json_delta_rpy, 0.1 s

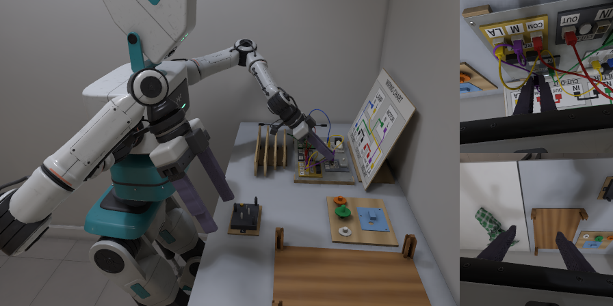R 344 -395 277, 43 -6 -90, 13 99 0, 89. L 592 226 71, 68 2 -73, -4 100 0, 12. Base. Camera 489 -945 699, -18 86 -47, 98 18 -5

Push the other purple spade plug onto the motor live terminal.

{"left": {"position": {"x": 0.6, "y": -0.1, "z": -1.6}, "grip": 0.00}}
